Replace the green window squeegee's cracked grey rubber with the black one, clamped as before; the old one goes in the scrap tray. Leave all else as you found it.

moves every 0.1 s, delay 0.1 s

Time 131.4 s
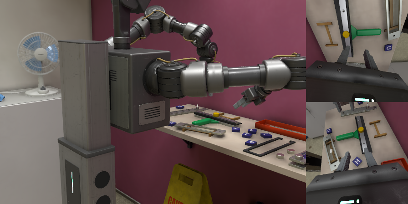C512 R595586626452564560578500562042e614535521 L564583660500600501408501461043e505494676

done
